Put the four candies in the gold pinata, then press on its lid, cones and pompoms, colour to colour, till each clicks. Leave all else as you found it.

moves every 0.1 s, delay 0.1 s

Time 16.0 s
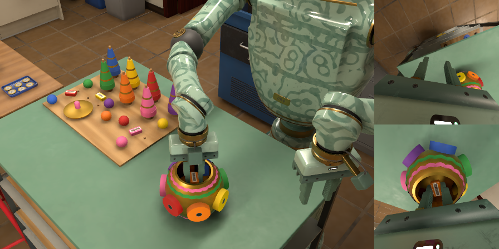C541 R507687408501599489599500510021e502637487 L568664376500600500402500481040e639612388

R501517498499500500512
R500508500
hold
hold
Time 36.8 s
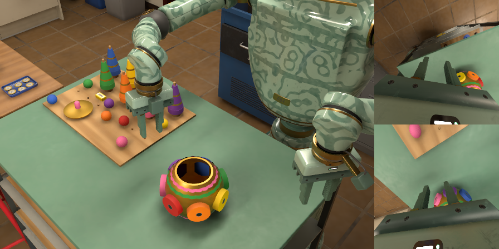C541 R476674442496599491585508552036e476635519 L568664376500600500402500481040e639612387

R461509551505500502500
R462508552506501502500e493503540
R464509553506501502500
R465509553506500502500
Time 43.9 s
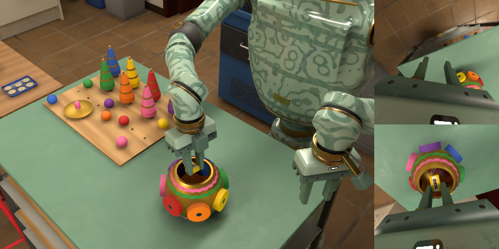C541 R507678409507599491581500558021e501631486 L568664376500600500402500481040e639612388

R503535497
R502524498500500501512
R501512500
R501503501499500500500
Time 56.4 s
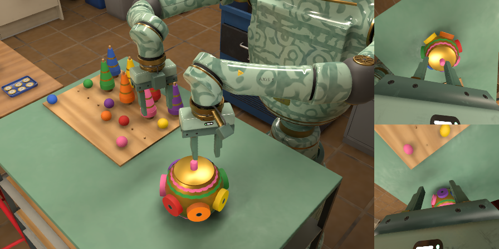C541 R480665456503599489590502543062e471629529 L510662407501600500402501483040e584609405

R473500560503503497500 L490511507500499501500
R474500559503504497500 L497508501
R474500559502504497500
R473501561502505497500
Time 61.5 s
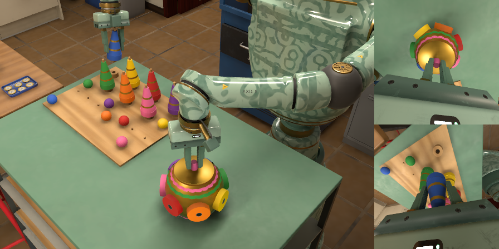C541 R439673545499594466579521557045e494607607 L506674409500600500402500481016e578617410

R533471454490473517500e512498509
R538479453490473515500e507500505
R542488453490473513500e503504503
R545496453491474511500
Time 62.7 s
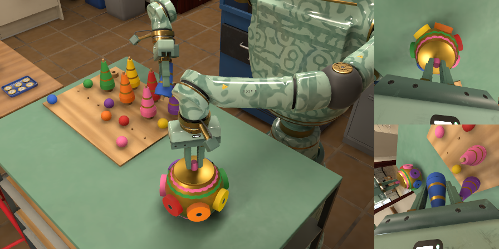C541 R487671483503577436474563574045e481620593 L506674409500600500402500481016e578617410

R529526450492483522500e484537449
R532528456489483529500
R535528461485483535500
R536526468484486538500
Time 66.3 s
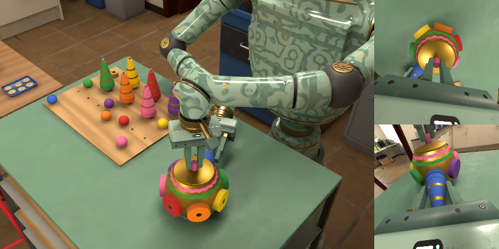C541 R515693435469526408405500532046e489669543 L506674409499600498402499481016e578617410

R499500500 L501508502
R500500501
L501508501
hold
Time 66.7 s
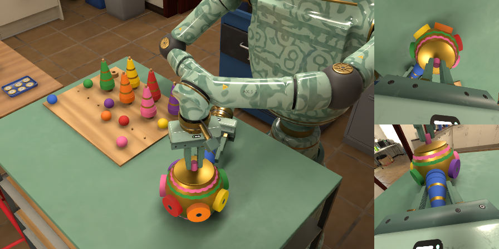C541 R515693435469526408405500532046e489669543 L506674409500600499402500481016e578617410

hold
R500500500499500500510 L501505501
R500499502500500500516 L501503501
R503496510
R505492518
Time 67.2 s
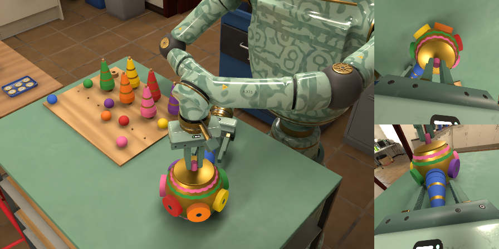C541 R515693436469526408405500532062e489669544 L506674409500600500402500481016e578617410

R503491520505500498500
R499491516511500495500
R495490514517500492500
R492489515521501490500
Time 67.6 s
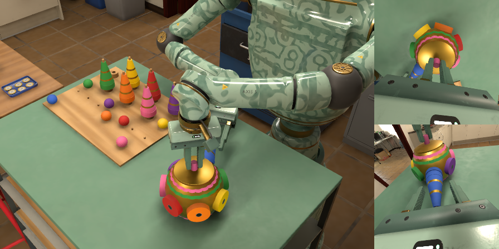C541 R516689443470534411405501532062e486666549 L506674409500600499402500481016e578617410

R489490518524501490500 L501500501
R486492522525500492500 L501498501500502499500
R483494527525500494500 L501498501500507499500
R480495532526500496500 L501498501500512499500
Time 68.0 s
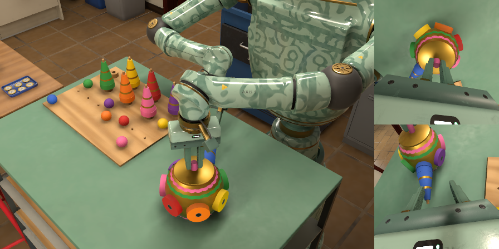C541 R510685452477569431406502533062e479656547 L506674409500600500401500484016e578616410

R479494535526499496500 L501498501500516500500
R479494538526498496500 L500498501500520500500
R480492541526498496500 L500498500500522500500
R482491542526498495500 L500498500500523500500
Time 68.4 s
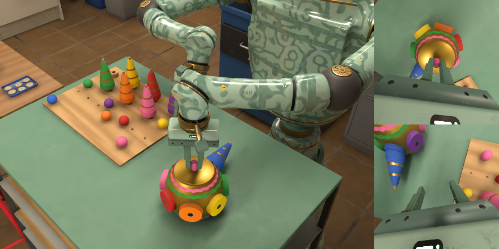C541 R502683465482588457405496531062e472642550 L506674409501600499400501506016e578618410

R484492542526498494500 L501498500500524500500
R486492542526497493500 L501498500500524500500
R489492541525496491500 L501499500500522500500
R492492539524496491500 L500499501500520500500
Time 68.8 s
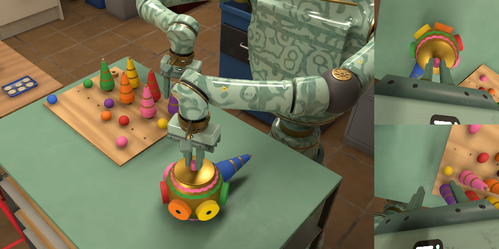C541 R495680483491599492403493524062e469630554 L506674409501600499409501542016e578619410

R493494534521496491500 L500498501500518500500
R495498527517497493500 L501498501500514500500
R497508515510498496500 L501501500500508500500
R499515506 L501503500
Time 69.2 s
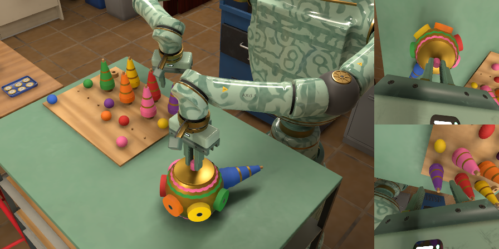C541 R492678499504597524401500516062e468624555 L506674409500600500424501565016e578621411

R500512501501500500500
hold
hold
hold
hold
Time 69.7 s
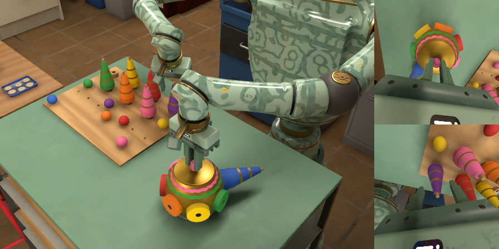C541 R492682499504597525401500516062e468626555 L506674409500600500425500566016e578621411

hold
R501499501
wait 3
R500508500500500500497
R500517501
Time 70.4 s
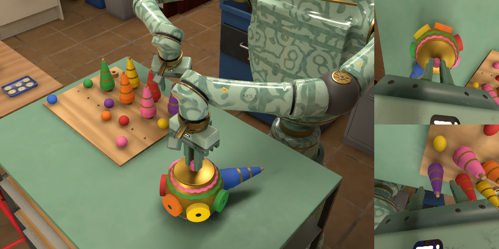C541 R492682499504597525401500516062e468626555 L506674409500600500425500566016e578621411

R500524501500500500497
R500525501
R501522501500500501497
R501517500
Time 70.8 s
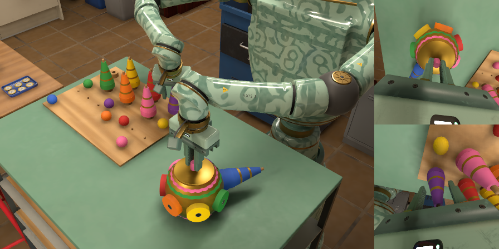C541 R492692500505597526401500516056e469632555 L506674409500600500425500566016e578621411

R500509500500500500497
hold
R500500500500500500497
hold
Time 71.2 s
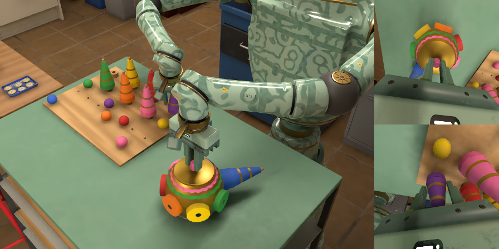C541 R492696500504597526401500516050e470634555 L506674409500600500425500566016e578621411

R501500500500500500497
hold
R500497501500500500497
R500486500
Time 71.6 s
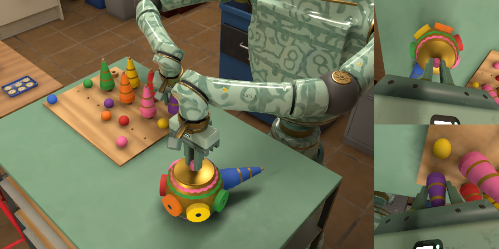C541 R492696499504597526401500516046e470634555 L506674409500600500425500566016e578621411

R501475499499500500497
R502474497497501502500
R503480492495501503500
R505492483489502506500
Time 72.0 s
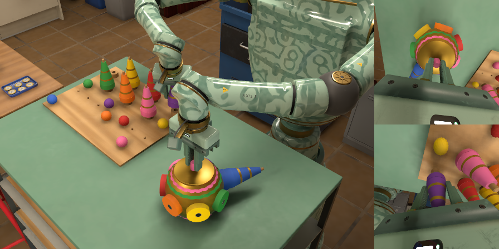C541 R492689499504597524401500516045e469630556 L506674409500600500425500566016e578621411

R508503474483504510500
R510510468479505511500
R512512464477505511500
R513512463476504511500
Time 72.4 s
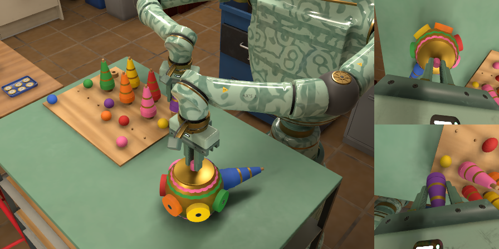C541 R495688489492600501403492523045e470633554 L506674409500600500425500566016e578621411

R515511461474503510500
R517510461474502508500
R518508463474501507500
R519506466473501506500
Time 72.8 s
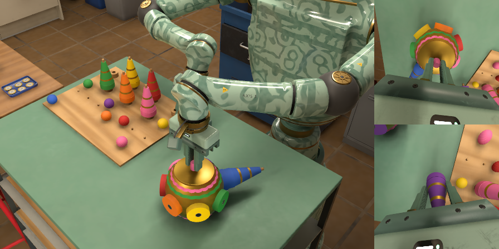C541 R501693472477592467406488532045e473644551 L506674409500600500425500566016e578621411

R520504469473500506500
R521502473473499506500
R520500477473499506500
R520499480474498506500
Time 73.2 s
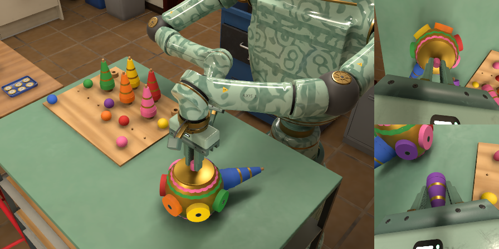C541 R509695459470570435407494536045e480657551 L506674409500600500425500566016e578621411

R520498483475497507500
R518497486476496506500
R515498487479496505500
R509499486486498504500
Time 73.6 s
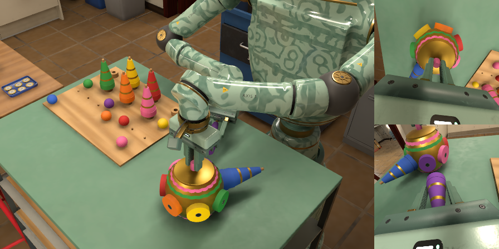C541 R517694451467539414406499535045e486666552 L506674409500600500425500566016e578621411

R502500486493499502500
R499500491
hold
hold
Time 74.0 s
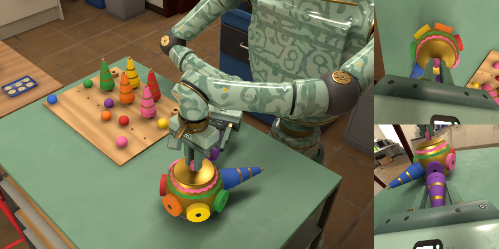C541 R519693445468526409406500533045e489669550 L506674409500600500425500566016e578621411

hold
R499499494e498498493 L501505500
R497498489 L501507500
R496498486 L501509500
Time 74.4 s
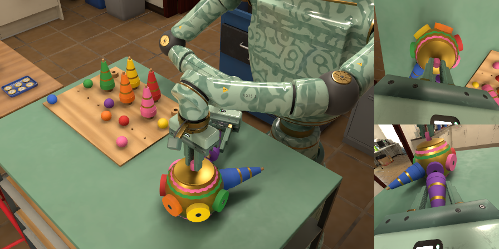C541 R518693444468526409406500533046e488669549 L506674409500600500425500566016e578621411

R496499486 L501511500
R495500487
R495500488
R496500489
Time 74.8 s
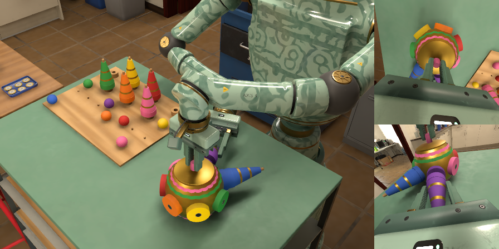C541 R517693438468526409406500533046e488668544 L506674409500600499425500566016e578621411

R497499490 L501511501
R497499490 L501511502
R496499490 L502511503
R496499490
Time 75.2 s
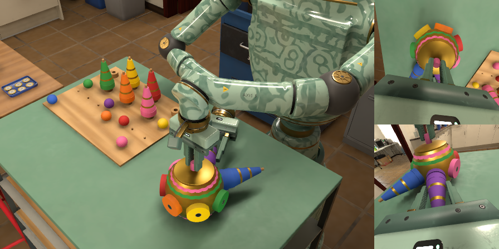C541 R516693435468527409406500533046e488668542 L506674409500600499425501566016e578621411

R495499488
R496499489 L502511504
R496499490499500500507
hold
hold
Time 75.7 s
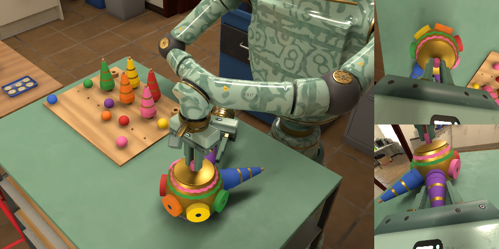C541 R515693434468527409406500533047e488668541 L506675409499600498425501566016e578621410

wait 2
R498499495 L501509503
R500499500 L501508501
L501508501
hold
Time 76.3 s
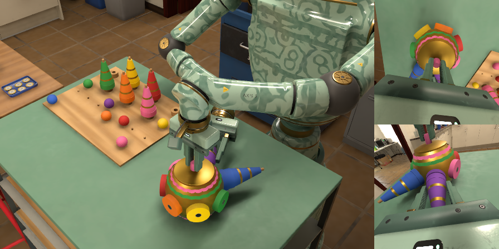C541 R515693434468527409406500533047e488668541 L506675409500600499425501566016e578621411

hold
R500500500499500500510 L501506501
R501499502499500500515 L501503501
R504495511500500500500
R506491519501500500500
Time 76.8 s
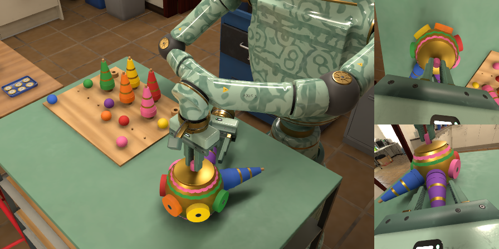C541 R515693434468526409406500533062e488668541 L506675409500600499425501566016e578621411

R501488520507500500500
R494485516515499499500
R488481515522498498500e478472496 L501501501
R483480518527497499500e475464493 L501498501500501500500
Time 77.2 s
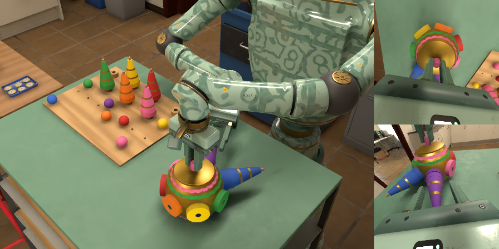C541 R516688442469536412405497532062e485665546 L506675409500600499425501566016e578621411

R477484524530496501500e476459497 L501498501500506500500
R471489530530496503500e478457502 L501498501500511500500
R466493535531495504500 L501498501500516500500
R462496539532494504500 L500498501500519500500
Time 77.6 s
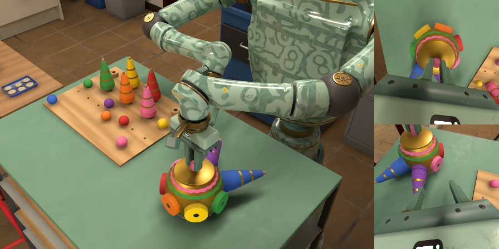C541 R506681452472568433404484523062e475648545 L506674409500600499431501573016e578621410

R461496541532493503500 L500498500500521500500
R463496543531492501500 L501499500500523500500
R465496544531491499500 L501498501500523500500
R467495544531490496500 L500498501499523500500
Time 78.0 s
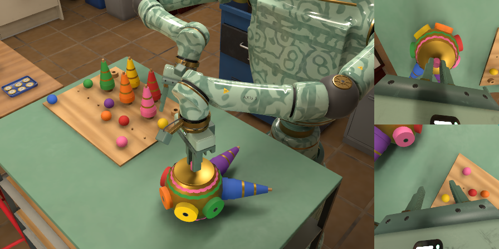C541 R490680469474591467404473502062e469632552 L506675409500600500458500591016e578623410

R468493544530489493500 L500498500499522500500
R470493542529488491500 L501498500500520500500
R474495537525488491500 L501499500500517499500
R479498530520490492500 L501499500500514499500
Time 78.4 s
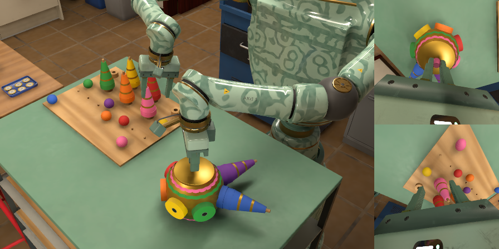C541 R477678486483598501404483479062e468623556 L506674409499600499487501599016e578625411

R487507519513494495500 L500501501500508500500
R495515508506498498500 L501502501
R499512502 L501503501
R500505500500500500500
